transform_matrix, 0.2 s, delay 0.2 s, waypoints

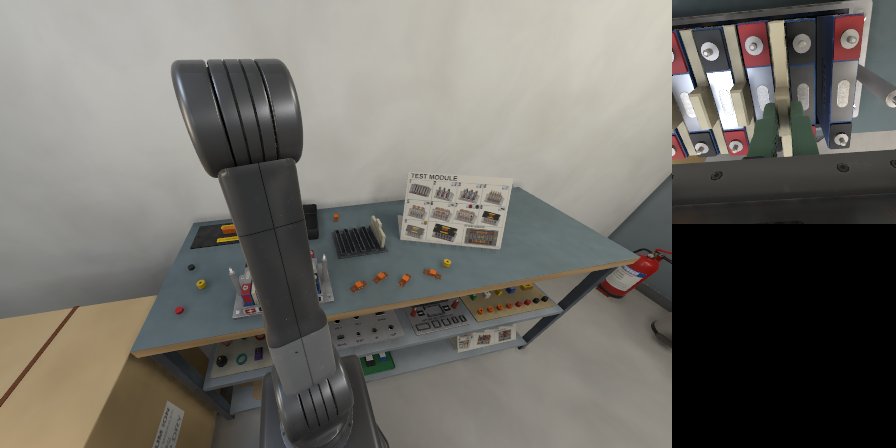R 435 28 144, 0 0 -100, 1 -100 0, 11. Base. Head -11 38. Camera -84 -16 684, 77 -15 -62, -19 -98 0
matrix: 1.000 0.006 0.002 0.435 0.006 -1.000 0.001 0.028 0.002 -0.001 -1.000 0.144; gripper: 0.011
base: 0.000 0.000 0.000
head: -0.192 0.662

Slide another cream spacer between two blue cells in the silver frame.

matrix: 1.000 0.005 0.001 0.435 0.005 -1.000 -0.001 0.028 0.001 0.001 -1.000 0.119; gripper: 0.007
